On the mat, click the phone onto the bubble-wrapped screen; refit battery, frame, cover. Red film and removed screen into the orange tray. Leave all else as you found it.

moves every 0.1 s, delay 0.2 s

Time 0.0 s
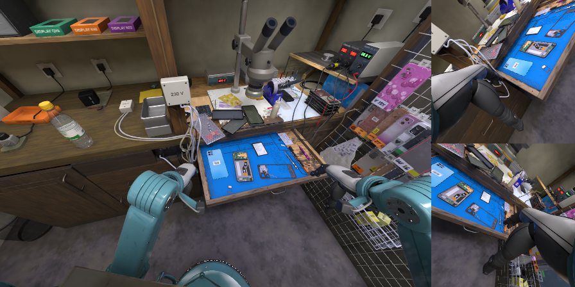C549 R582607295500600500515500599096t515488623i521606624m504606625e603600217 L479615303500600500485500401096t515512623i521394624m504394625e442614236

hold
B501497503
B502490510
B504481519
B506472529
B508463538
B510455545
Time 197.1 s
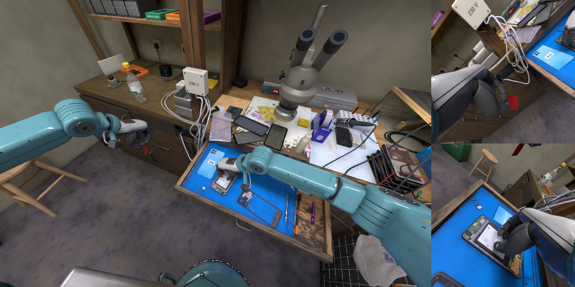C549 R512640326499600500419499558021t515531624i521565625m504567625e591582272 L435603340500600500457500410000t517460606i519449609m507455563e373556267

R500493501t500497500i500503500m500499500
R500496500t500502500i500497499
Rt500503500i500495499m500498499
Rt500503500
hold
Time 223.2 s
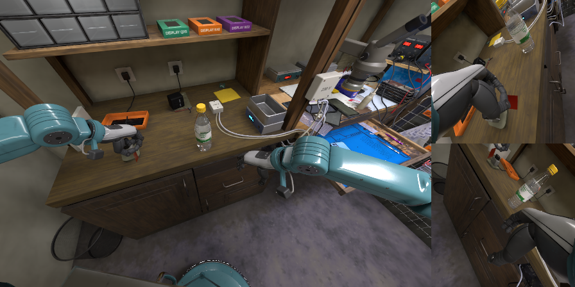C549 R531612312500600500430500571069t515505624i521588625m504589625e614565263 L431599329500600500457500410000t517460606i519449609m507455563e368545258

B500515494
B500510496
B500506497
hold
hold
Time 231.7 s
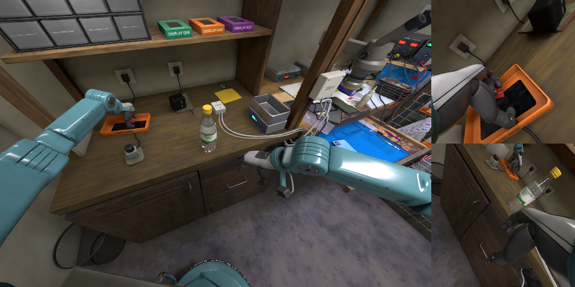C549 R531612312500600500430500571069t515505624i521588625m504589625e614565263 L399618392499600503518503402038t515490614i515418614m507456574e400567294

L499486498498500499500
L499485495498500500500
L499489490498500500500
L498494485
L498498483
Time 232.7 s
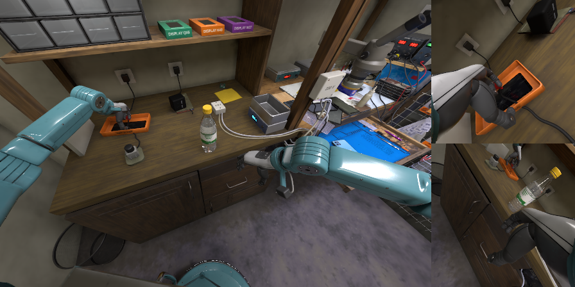C549 R531612312500600500430500571069t515505624i521588625m504589625e614565263 L398612381500600500518501402039t515490614i515416615m507456574e389567285

hold
Li500501500
Li500499501m499500501
Lt501504505i501494506m499500512
Lt503512508i500486509m498491532
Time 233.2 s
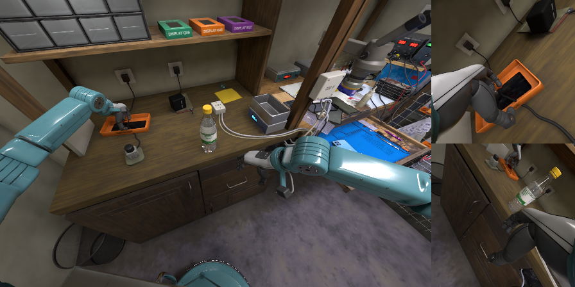C549 R531613312500600500430500571069t515505624i521588625m504589625e614565263 L398612381500600500518500402039t515490614i515416616m506456574e389567285

Lt500518508i504485508m498462546
Lt499516504i505490503m498441536
Lt501510500i503494499m500449516
Lt499504499i503496499m501475501
Li503493498m500491499
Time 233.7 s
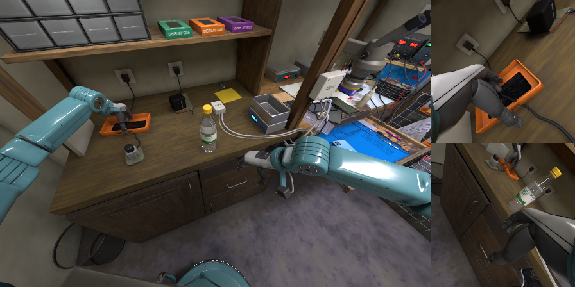C549 R531612312500600500430500571069t515505624i521588625m504589625e614565263 L398612381500600500518500402094t516511624i519400626m504403626e389567285

hold
Li502496499
Lm500499500
Li500499500
hold
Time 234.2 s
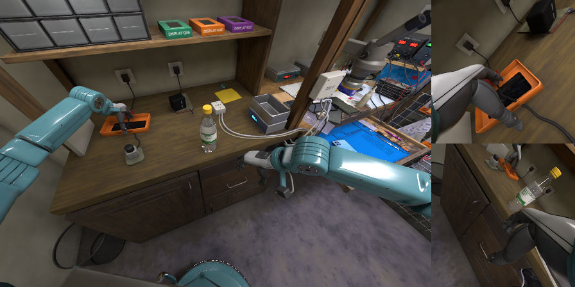C549 R531612312500600500430500571069t515505624i521588625m504589625e614565263 L398612381500600500518500402096t515512623i523393624m504394625e389567285

Li499499500
Li499500500
hold
Li499501500
hold
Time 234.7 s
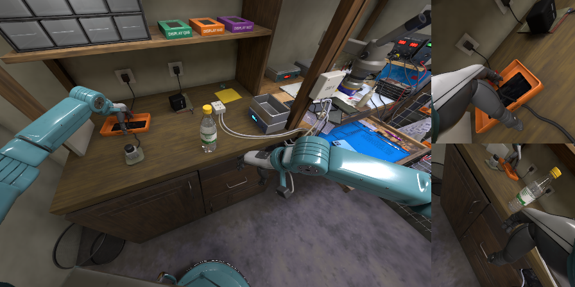C549 R531613312500600500430500571069t515505624i521588625m504589625e614565263 L398612381500600500518500402096t515512623i522393624m504394625e389567285

hold
hold
hold
Li500495498
Li500494498
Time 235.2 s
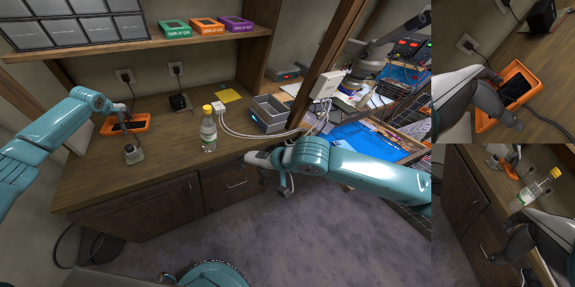C549 R531613312500600500430500571069t515505624i521588625m504589625e614565263 L398612381500600500518500402096t515512623i521398625m504394625e389567285

hold
Li501495498
hold
hold
hold
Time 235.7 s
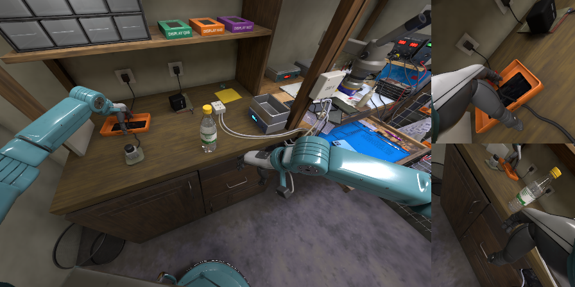C549 R531613312500600500430500571069t515505624i521588625m504589625e614565263 L398612381500600500518500402096t515512623i521394624m504394625e389567285

hold
Li500497499
hold
hold
hold
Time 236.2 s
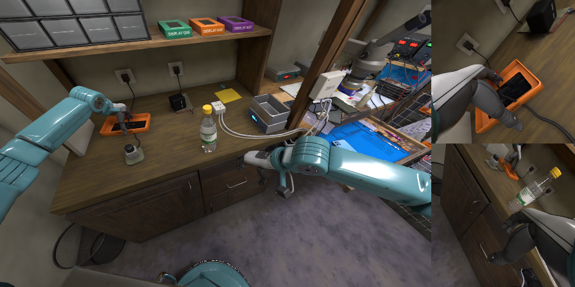C549 R531613312500600500430500571069t515505624i521588625m504589625e614565263 L398612381500600500518500402096t515512623i521392624m504394625e389567285

Li500501500
Li500503501
Li499502501m500504500
Li497501500m500524497
Lm501550480
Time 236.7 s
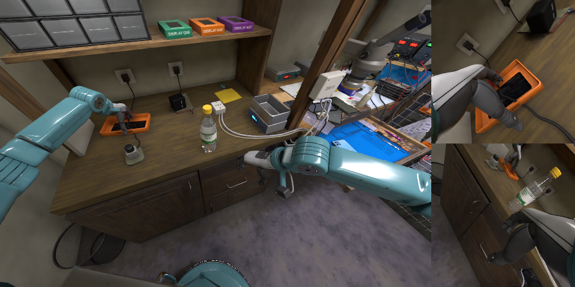C549 R531612312500600500430500571069t515505624i521588625m504589625e614565263 L398612381500600500518500402096t515512623i521394624m504395625e389567285

Li496500500m502554457
Lm502532457
Li497500500m501511475
hold
Lm500501495
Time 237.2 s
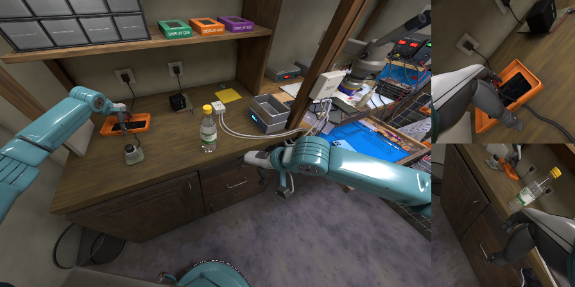C549 R531613312500600500430500571069t515505624i521588625m504589625e614565263 L398612381500600500518500402073t515512623i516394624m506455579e389567285

hold
Lt500491501i500504501
L499500502t500486502i500509502
L499500503t500486499i500512501
L500500504t500488493i500514496
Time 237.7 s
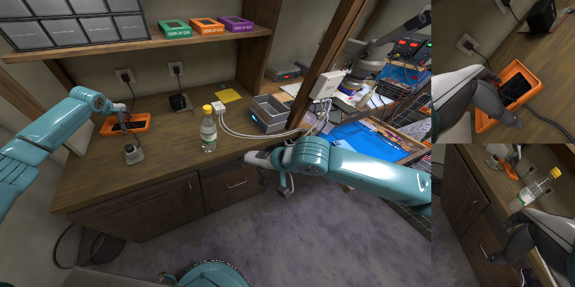C549 R531612312500600500430500571069t515505624i521588625m504589625e614565263 L398612381500600500518500402061t515504624i515399625m506456574e390566285

L500500504t500488486i500512492
L499501504t501489485i501512485
L499501503t500495491i501510486
L499500503t500496495i500503493
L500500504t500500499i499498500
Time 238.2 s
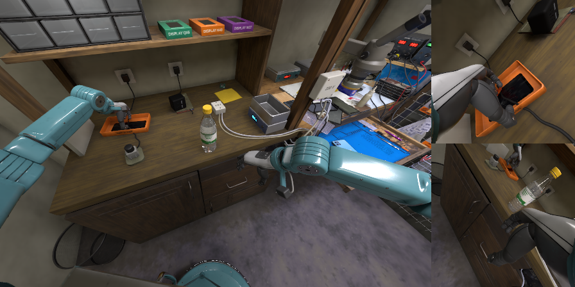C549 R531613312500600500430500571069t515505624i521588625m504589625e614565263 L398613383500600500518500402031t516485609i516422611m506456574e391566287

L500500504t500495499i500503500m500500498
L499501503t501490498i502510497m500500497
L499501503t501486497i502515495m500500497
L499501503t500502499i500499499m500501500
L499501503t500508500i499492501m500501503
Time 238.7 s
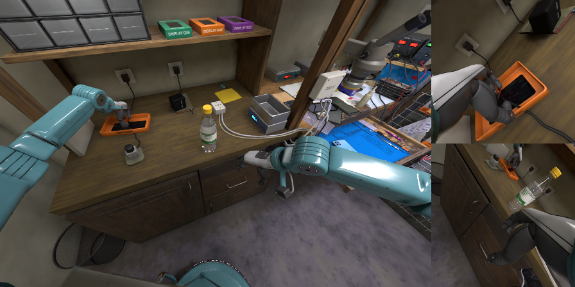C549 R531612312500600500430500571069t515505624i521588625m504589625e614565263 L397613385500600500518500402016t516475606i517431607m506456572e393566289

L500501504m500500503
L500501504
L500502503t500501500
L499503502
L499503503
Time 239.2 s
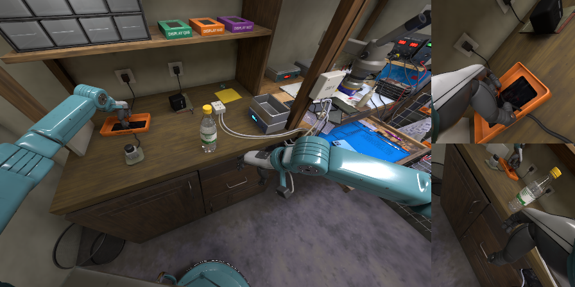C549 R531613312500600500430500571069t515505624i521588625m504589625e614565263 L397613387500600500518500402027t516482606i516424608m506456575e395566290

L499502503
L499502502
L500501501
hold
hold
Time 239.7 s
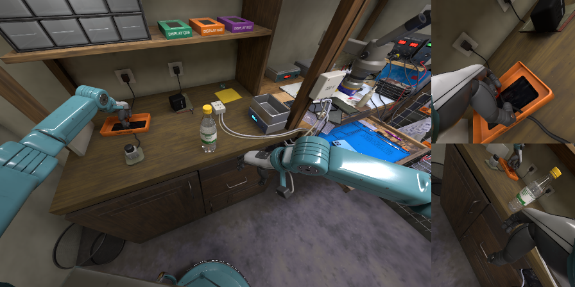C549 R531612312500600500430500571069t515505624i521588625m504589625e614565263 L397615388500600500518500402028t516482606i516423608m506456575e396566291

hold
L501489498501500500500
L503478494503500501500
L502475489505500501500
L501480485505500501500e478494482
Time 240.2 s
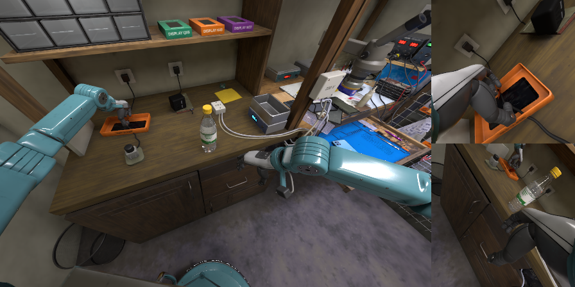C549 R531613312500600500430500571069t515505624i521588625m504589625e614565263 L397610387499600502518502402028t516482606i516423608m506456575e394565289

L501488489
hold
hold
hold
hold
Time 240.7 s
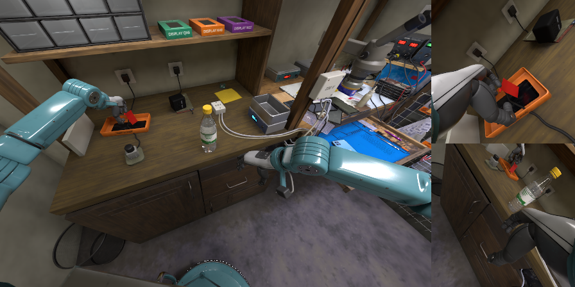C549 R531613312500600500430500571069t515505624i521588625m504589625e614565263 L398604383498600507518507402028t516482606i516423608m506456575e387564284

hold
hold
hold
hold
Li500501500
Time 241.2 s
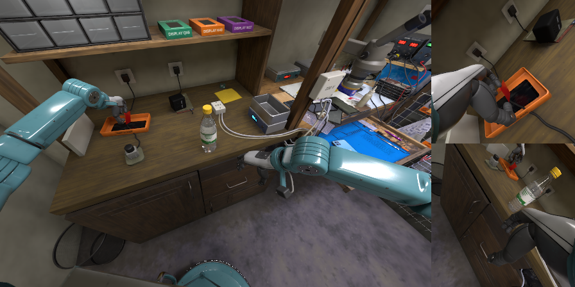C549 R531613312500600500430500571069t515505624i521588625m504589625e614565263 L398604383498600507518507402028t516482606i516423608m506456575e388564285

hold
hold
hold
hold
Li500499500
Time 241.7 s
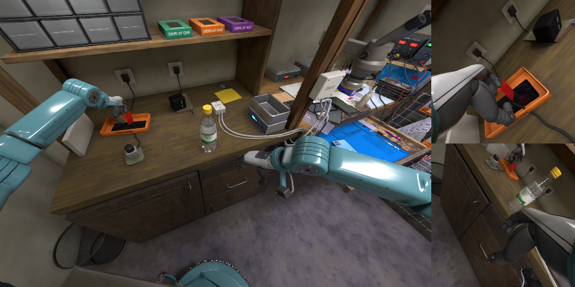C549 R531613312500600500430500571069t515505624i521588625m504589625e614565263 L398604383498600507518507402027t516482606i516424608m506456575e388564285

hold
hold
hold
L501502498500492500500t500498500i500502500
L503505496501484500500t501492500i501508500
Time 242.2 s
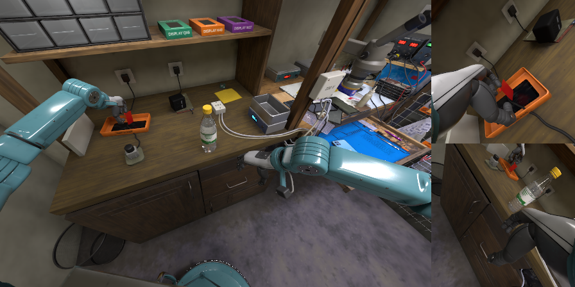C549 R531613312500600500430500571069t515505624i521588625m504589625e614565263 L398604383498600507518507402028t516482606i516423608m506456575e388564285

L505506496501481500500t501490500i501509500
L505506496501481500500t500496499i500504499m500500499
L503507497500481501500t501491497i502509496m500500497
L500507498500481501500t502484494i503515493m500500497
L497506501500480500500t502483493i503516492m500500497
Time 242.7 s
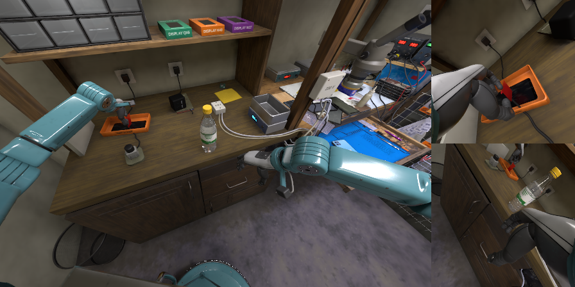C549 R531613312500600500430500571069t515505624i521588625m504589625e614565263 L399607381496600507549508413013t517473605i517433606m506456573e391567286

L494506504500481500500t502486495i502511496m500500497
L491507507500483501500t501494499i500505501m500500497
L489507508500485501500t500498501i500502503m500500497
L489508508500487500500t500501501i500500502m500500497
L489508507500490500500t499502501i499499502m500500497
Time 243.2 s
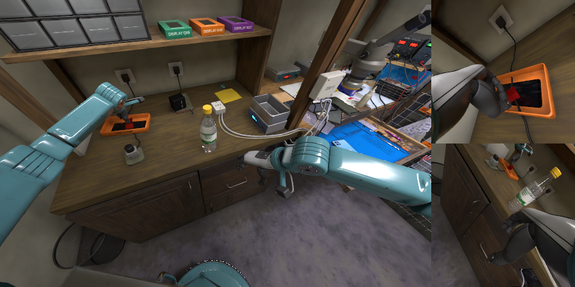C549 R531613312500600500430500571069t515505624i521588625m504589625e614565263 L396611383494600506574508434000t519459603i519446604m506456568e399569292

L489509507500494501500t499504503i499497503m500500497
L490510507501497501500t499507503i498494503m500500508
L491512506500498500500t499510502i498489502
L494510504t500508501i498489502
L497505502i499492501
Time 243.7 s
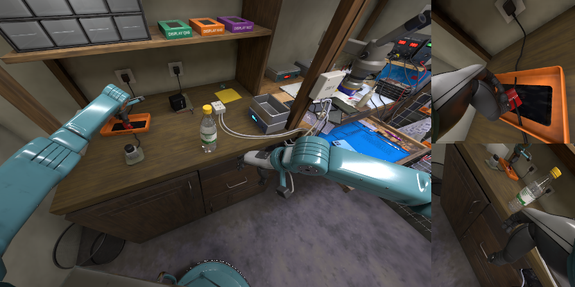C549 R531613312500600500430500571069t515505624i521588625m504589625e614565263 L390616387493600504581508443003t517466606i518439608m506457572e406568297

hold
L500500500
L500500500i500500499
Li500501499
Li500502499
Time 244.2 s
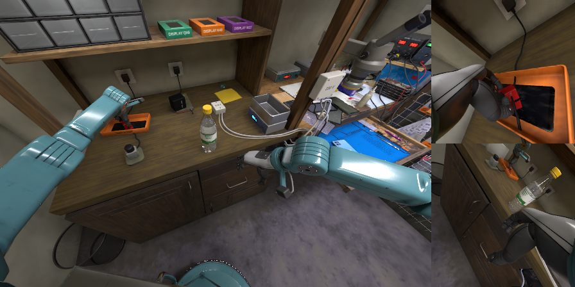C549 R531613312500600500430500571069t515505624i521588625m504589625e614565263 L389618387493600504582508443012t518471606i517431608m506456574e407568297

Li500503500
Li500503500
Li500503500
L499501500501500501500
L498503501503500504500i500502500
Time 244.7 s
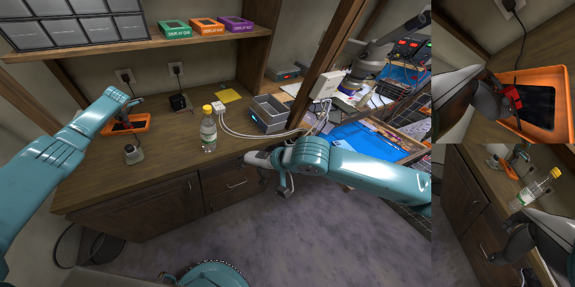C549 R531613312500600500430500571069t515505624i521588625m504589625e614565263 L389618387493600504582508443011t518471606i517434608m506456574e407568297

L499505501503499504500
L500506500
L500506500
L500506500
L500506500
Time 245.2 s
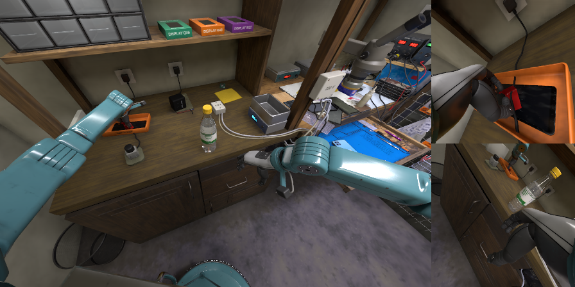C549 R531613312500600500430500571069t515505624i521588625m504589625e614565263 L388620388489599508582514444010t518471606i518436608m506456574e407570297

L500505500
L500504500
L500504500
L500503500
L500502500
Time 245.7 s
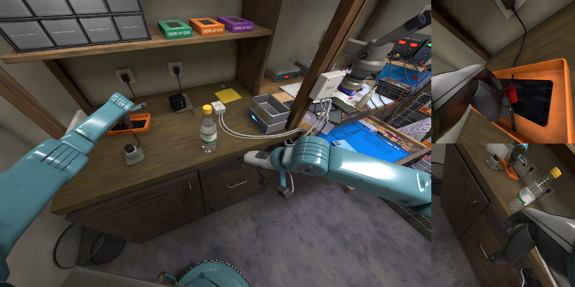C549 R531613312500600500430500571069t515505624i521588625m504589625e614565263 L389622388489599508582513444010t518471606i518436608m506456574e408570297

L500502500i500499500
hold
L500501501
L500501501
L500502500
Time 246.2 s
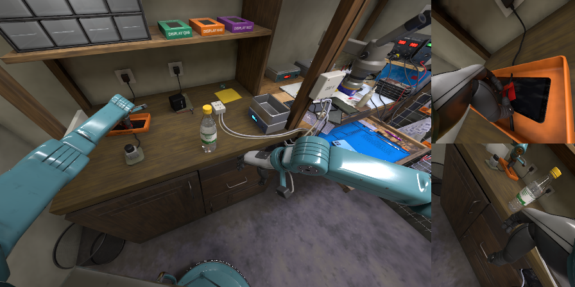C549 R531613312500600500430500571069t515505624i521588625m504589625e614565263 L389623388489599508582513444010t518471606i518435608m506456574e408571297

hold
L500502500
L500503500
hold
L500500500
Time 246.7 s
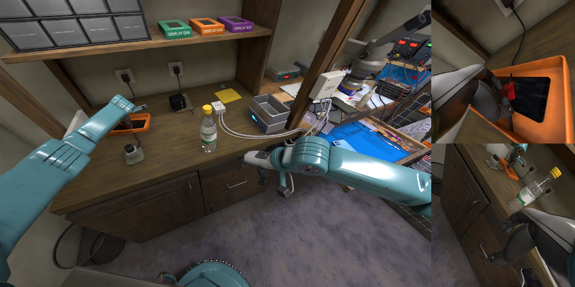C549 R531613313500600500430500571069t515505624i521588625m504589625e614565263 L389624388489599508582514444010t518471606i518435607m506456574e409571297

hold
hold
hold
Li500501500
hold
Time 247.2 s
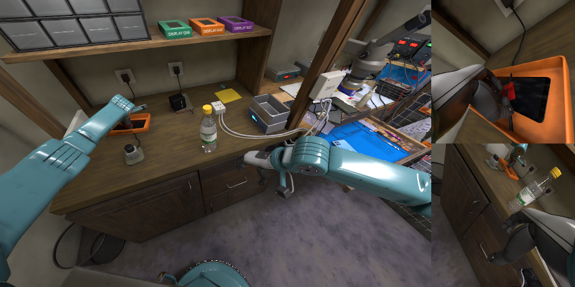C549 R531613312500600500430500571069t515505624i521588625m504589625e614565263 L389623388489599508582514444010t518471606i518435608m506456574e409571297

L499501500t500503500i499497500
L497501501t499508500i498490500
L494501503500501501500t497511501i497483500
L494502504t498513501i497485500
L494503503t498511501i499495500
L495503501i500501500
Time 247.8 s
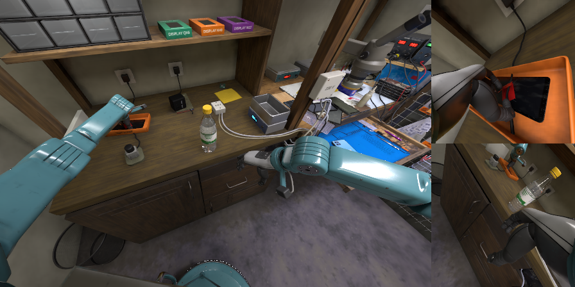C549 R531613313500600500430500571069t515505624i521588625m504589625e614565263 L387623389488599508581514443025t516479606i516423608m506456574e409570298

L497504501t499506499
L497504501t499504499i500502500
L497503501
L496503501t500502499
L496503501t500501499
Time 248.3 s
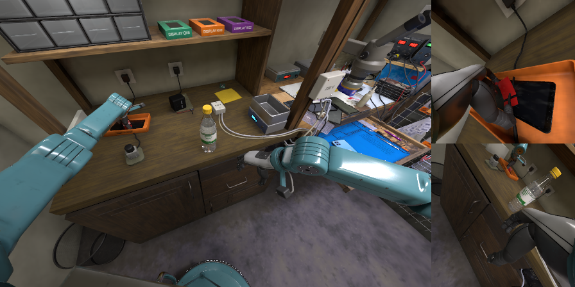C549 R531613313500600500430500571069t515505624i521588625m504589625e613565264 L385623390489599508581514443033t515487608i516422608m506456574e410568299

Lt501500499
L499502500t501500498
L499502500t501500498
Lt501500498
hold
